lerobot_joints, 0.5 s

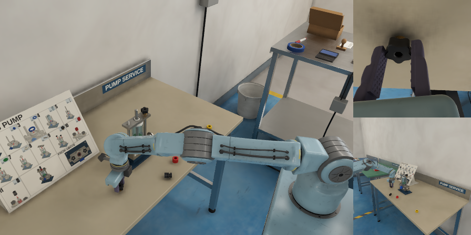R joints -27 83 -42 49 -111 -73 7, 730 149 806, -1 0 -100, 9 -100 -1, 31. Torso joints 595. Base. Camera 220 840 1752, 32 -74 -59, -90 -42 5
{"j1.pos": -26.9, "j2.pos": 82.7, "j3.pos": -41.9, "j4.pos": 49.1, "j5.pos": -110.6, "j6.pos": -73.3, "j7.pos": 6.9, "grip.pos": 43, "t1.pos": 595.3, "forward.pos": 0.0, "left.pos": 0.0, "turn_left.pos": 0.0}

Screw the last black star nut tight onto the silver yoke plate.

{"j1.pos": -27.0, "j2.pos": 81.7, "j3.pos": -42.0, "j4.pos": 50.0, "j5.pos": -110.6, "j6.pos": -73.6, "j7.pos": 6.6, "grip.pos": 28, "t1.pos": 595.4, "forward.pos": 0.0, "left.pos": 0.0, "turn_left.pos": 0.0}
